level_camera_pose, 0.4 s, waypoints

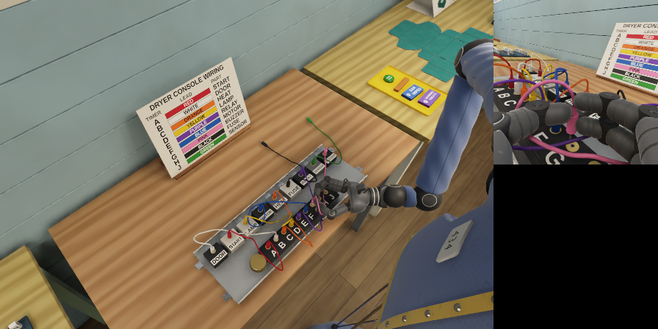R 210 946 568, -100 7 3, 3 -7 100, 2, tips 0 -16 159, 15 7 159, -15 11 161. Base. Camera 1031, -1 80 60, 100 2 0
R553737392400507503503493600002t500500500i500500500m500500500 B500500500

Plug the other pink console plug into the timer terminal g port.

R552738392400509503503493600000t500507496i500497498m500493497
